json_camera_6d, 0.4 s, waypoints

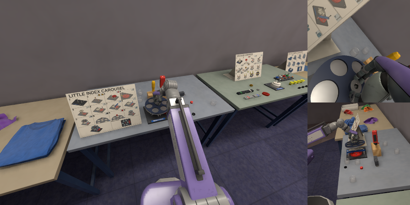R 26 1 787, 4 74 67, -58 -53 62, 23, tips 17 27 122, 25 65 123, 8 66 123, -8 28 64, -17 31 57. Base. Camera 644, 0 -74 -67
{"arm": {"position": [0.026, 0.001, 0.787], "rotation": [-0.817, 0.411, -0.405, -0.576, -0.533, 0.620], "gripper": 0.023, "thumb": [0.017, 0.027, 0.122], "index": [0.025, 0.065, 0.123], "middle": [0.008, 0.066, 0.123], "ring": [-0.008, 0.028, 0.064], "little": [-0.017, 0.031, 0.057]}, "base": [0.000, 0.000, 0.000]}

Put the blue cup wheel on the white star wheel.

{"arm": {"position": [0.026, 0.009, 0.795], "rotation": [-0.824, 0.401, -0.400, -0.565, -0.540, 0.624], "gripper": 0.009, "thumb": [0.020, 0.062, 0.106], "index": [0.021, 0.047, 0.117], "middle": [0.006, 0.048, 0.115], "ring": [-0.008, 0.028, 0.064], "little": [-0.017, 0.031, 0.057]}, "base": [0.000, 0.000, 0.000]}
